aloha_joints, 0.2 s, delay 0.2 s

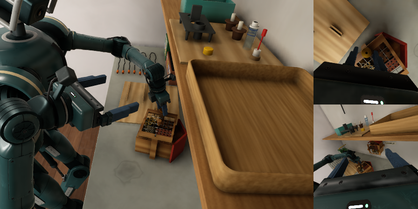R joints 22 55 49 128 -75 84 6, 341 -332 505, 78 62 -13, 61 -79 -7, 110. L joints 77 19 -79 87 -119 94 85, 538 65 149, 27 9 -96, 35 -94 1, 44. Torso joints 413. Base. Camera 352 -792 822, 14 79 -60, 99 -10 11
[1.345, 0.334, -1.386, 1.518, -2.078, 1.636, 1.487, 0.40, 0.384, 0.952, 0.863, 2.242, -1.303, 1.474, 0.100, 1.00, 0.413, 0.000, 0.000, 0.000]

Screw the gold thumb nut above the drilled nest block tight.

[1.333, 0.284, -1.297, 1.315, -1.897, 1.696, 1.484, 0.40, 0.384, 0.952, 0.863, 2.241, -1.303, 1.473, 0.099, 1.00, 0.413, 0.000, 0.000, 0.000]
